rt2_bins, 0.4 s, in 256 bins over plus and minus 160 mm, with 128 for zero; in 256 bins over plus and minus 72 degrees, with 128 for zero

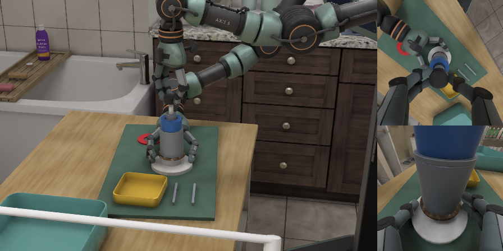R 655 47 34, 31 86 -41, 95 -29 10, 84, tips 0 -51 145, 12 49 147, -12 51 146. L 655 51 205, 0 0 -100, -30 95 0, 26, tips 0 21 145, 12 -22 146, -12 -22 146. Base. Camera 1071 1344 757, -30 -85 -42, -94 34 0

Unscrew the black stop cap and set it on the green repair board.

0 128 128 128 128 128 128 115 128 128 128 128 128 128 128 128 128 127 127 128 128 128 214 233 128 128 128 128 128 128 128 128 128 128 128 128
